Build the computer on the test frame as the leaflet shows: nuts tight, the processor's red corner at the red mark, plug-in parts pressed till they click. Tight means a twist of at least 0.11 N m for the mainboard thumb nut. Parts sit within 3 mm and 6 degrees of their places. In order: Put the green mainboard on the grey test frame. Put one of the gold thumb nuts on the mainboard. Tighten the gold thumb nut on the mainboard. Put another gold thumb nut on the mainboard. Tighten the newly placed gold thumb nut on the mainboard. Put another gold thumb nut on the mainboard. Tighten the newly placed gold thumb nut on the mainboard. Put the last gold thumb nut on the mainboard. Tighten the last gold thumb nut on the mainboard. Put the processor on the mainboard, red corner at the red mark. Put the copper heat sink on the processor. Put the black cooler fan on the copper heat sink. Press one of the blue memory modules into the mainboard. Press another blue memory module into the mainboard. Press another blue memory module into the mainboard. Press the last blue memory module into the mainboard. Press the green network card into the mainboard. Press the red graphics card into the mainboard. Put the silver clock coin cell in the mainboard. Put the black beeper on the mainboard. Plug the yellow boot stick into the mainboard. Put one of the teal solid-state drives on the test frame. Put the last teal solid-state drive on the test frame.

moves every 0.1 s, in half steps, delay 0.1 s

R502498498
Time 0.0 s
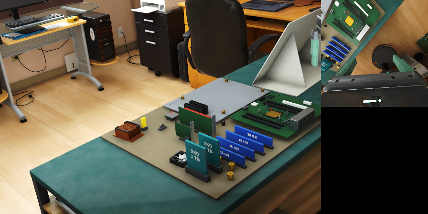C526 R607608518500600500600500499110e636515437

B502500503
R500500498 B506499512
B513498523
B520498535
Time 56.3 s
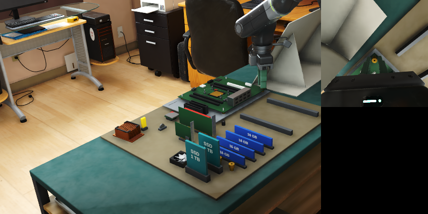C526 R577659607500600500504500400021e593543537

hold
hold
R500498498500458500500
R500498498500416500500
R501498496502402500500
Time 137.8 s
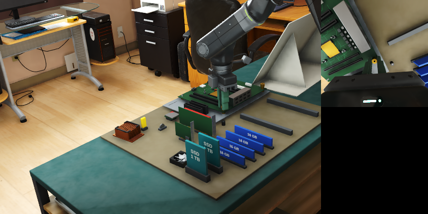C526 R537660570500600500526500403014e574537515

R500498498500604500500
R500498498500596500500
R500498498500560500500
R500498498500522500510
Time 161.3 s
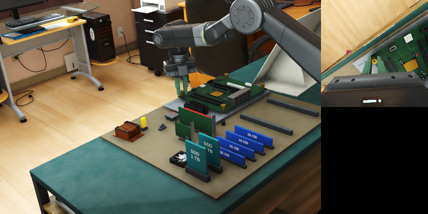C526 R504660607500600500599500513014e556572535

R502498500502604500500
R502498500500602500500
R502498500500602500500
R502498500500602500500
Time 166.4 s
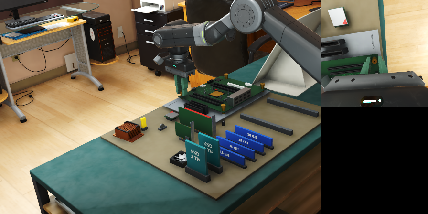C526 R504660607500600500430500571020e556572535

R502500498500398500500
R502498498500398500500
R502498498500406500500
R502498498500442500500
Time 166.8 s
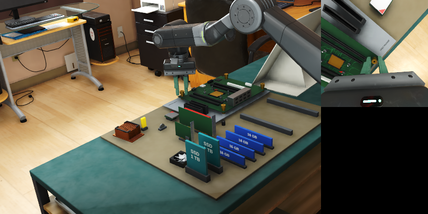C526 R503660606500600500400500501020e556572535

R502498498500482500479
R500498500500498502500
R500498500500498502500
hold
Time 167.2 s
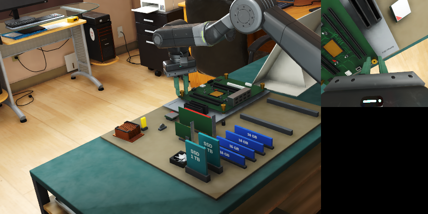C526 R503660606500600500403500475020e556572535

hold
hold
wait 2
R500498498500544500500
R500498498500588500500
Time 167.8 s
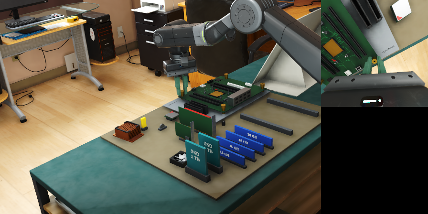C526 R504660607500600500403500474014e556572535

R500498498500602500500
R500498498500602500500
R500498498500602500500
R500498498500602500500
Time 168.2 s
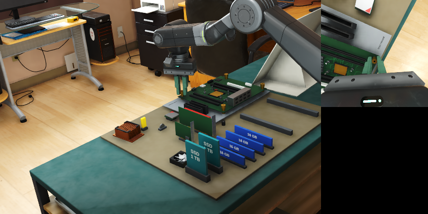C526 R504660607500600500410500544014e556572535

R500498498500602500500
R500498498500604500500
R500498498500604500500
R500498498500602500500
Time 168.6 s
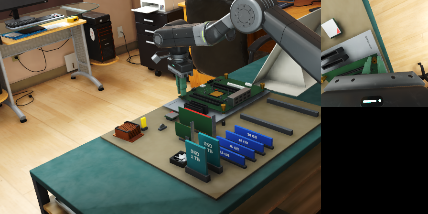C526 R504660607500600500468500595014e556572535

R500498498500602500500
R500498498500602500500
R500498498500602500500
R500498498500604500500
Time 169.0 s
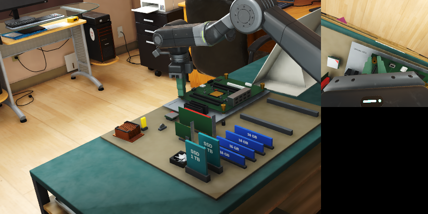C526 R504660607500600500544500590014e556572535

R501498496500604500500
R501498496500602500500
R501498496500602500500
R500498498500602500500
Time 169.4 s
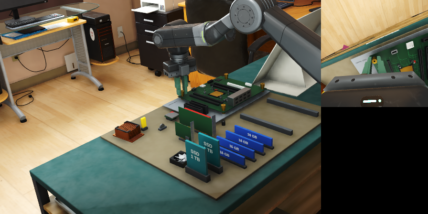C526 R504660607500600500595500532014e556572535

R500498498500602500500
R500498498500604502500
R500498498500604502500
R500498498500602500500
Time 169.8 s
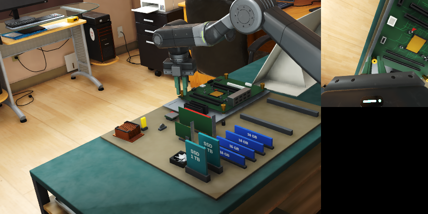C526 R504660607500600500590500455014e556572535

R501498496500602500500
R501498496500602500500
R500498498500602500500
R500498498500602500500
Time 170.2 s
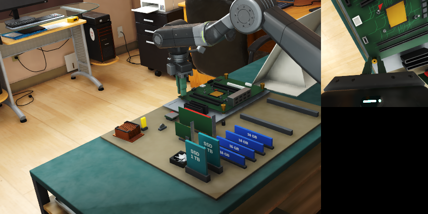C526 R504660607500600500532500405014e556572535

R500498498500604500500
R500498498500596500500
R500498498500560500500
R500498498500522500510
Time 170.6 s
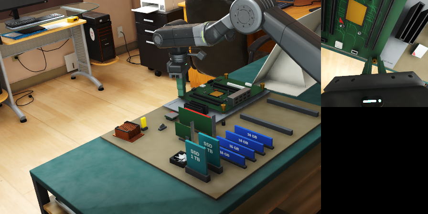C526 R504660607500600500458500409014e556572535

R500498498500504500506
R500498498500498500500
hold
hold
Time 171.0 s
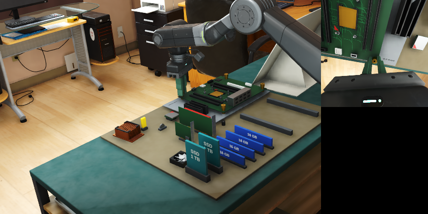C526 R504660607500600500449500414014e556572535

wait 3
R502498498
hold
hold
R502498498502456500500
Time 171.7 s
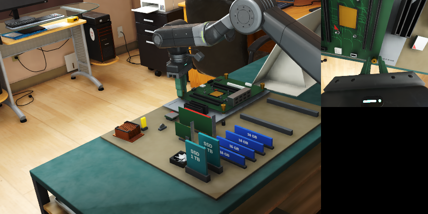C526 R503660607500600500450500414020e556572535

R502498498502412500500
R500498498500398500500
R500498498500398500500
R502498498500398500500
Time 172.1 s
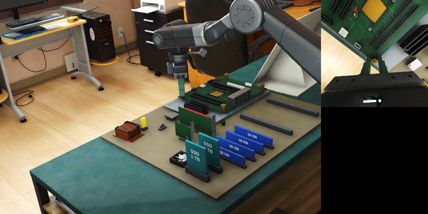C526 R503660606500600500509500400020e556572535

R502496498500398500500
R502498500498398500500
R502498500498398500500
R502500498500396500500
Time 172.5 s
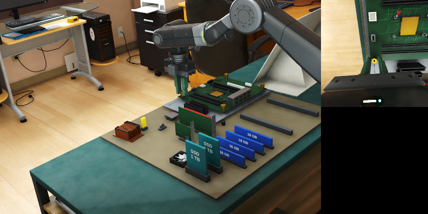C526 R504660607500600500577500436020e556572535

R502498498500396500500
R500498498500398500500
R500498498500398502500
R500498498500398500500
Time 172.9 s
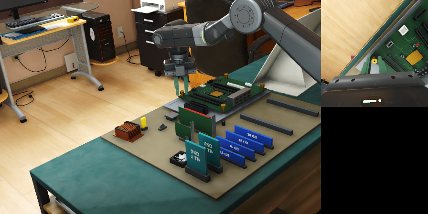C526 R503660606500600500600500509020e556572535

R502498500500398500500
R502498498500396500500
R502498498500396500500
R500498498500398500500
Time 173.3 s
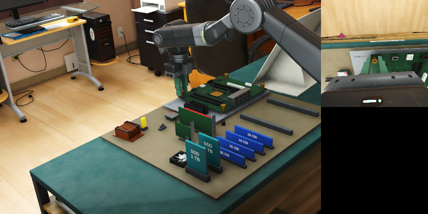C526 R504660607500600500564500577020e556572535

R500500498500398500500
R502498498500398500500
R502498498500398500500
R502498500500398500500
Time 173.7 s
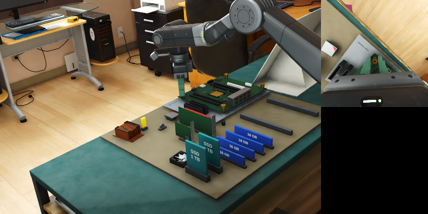C526 R503660606500600500491500600020e556572535

R502498498500398500500
R502498498500396500500
R500498498500396502500
R500498498500398502500
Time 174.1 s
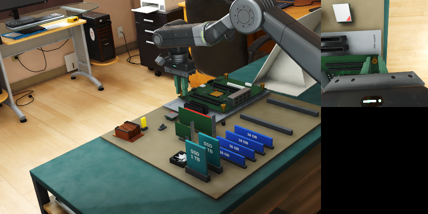C526 R504660606500600500423500564020e556572535

R502498498502398500500
R502498498502398500500
R502498498500404500500
R502498500500442500500
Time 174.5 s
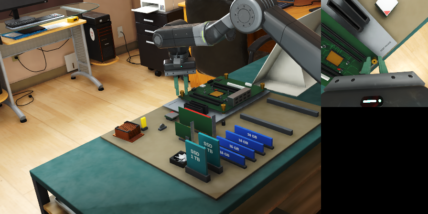C526 R503660606500600500400500492020e556572535

R500498500500482500479
hold
R502498498500500500500
hold
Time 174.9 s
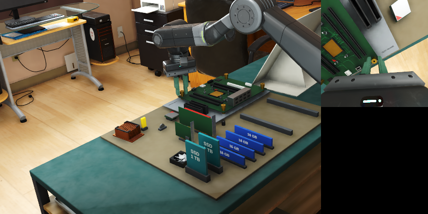C526 R504660607500600500403500475015e556572535

hold
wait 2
R500498498500542500500
R500498498500586500500
R500498498500602500500
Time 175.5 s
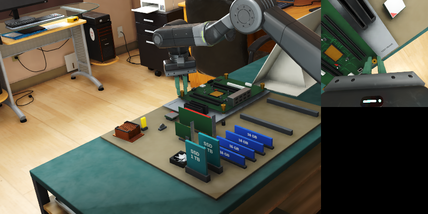C526 R504660607500600500400500497014e556572535

R500498498500602500500
R500498498500602500500
R500498498500602500500
R502498498500604500500
